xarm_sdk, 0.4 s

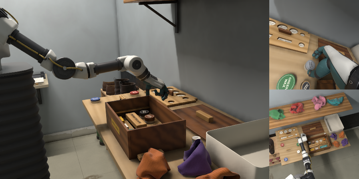R 659 -379 72, 9 19 -98, 89 -46 0, 53, tips 15 13 125, 23 81 125, 6 81 125, -10 41 66, -21 39 59. Base. Camera -71 -1401 476, 49 83 -27, 85 -52 -6
arm.set_servo_cartesian([659.0, -379.2, 72.0, -179.9, -12.0, 62.7])
arm.set_gripper_position(471)
arm.move_thumb(15.1, 12.7, 124.6)
arm.move_index(23.5, 81.0, 125.5)
arm.move_middle(6.3, 80.7, 125.1)
arm.move_ring(-10.0, 40.5, 65.8)
arm.move_little(-21.1, 39.2, 59.4)
base.move(0.0, 0.0, 0.0)

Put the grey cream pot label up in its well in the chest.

arm.set_servo_cartesian([657.6, -379.2, 58.3, -179.9, -12.0, 62.7])
arm.set_gripper_position(498)
arm.move_thumb(15.1, 10.7, 124.7)
arm.move_index(23.5, 82.0, 125.5)
arm.move_middle(6.3, 82.7, 125.1)
arm.move_ring(-10.1, 40.1, 65.4)
arm.move_little(-21.6, 39.3, 58.6)
base.move(0.1, -0.1, 0.0)
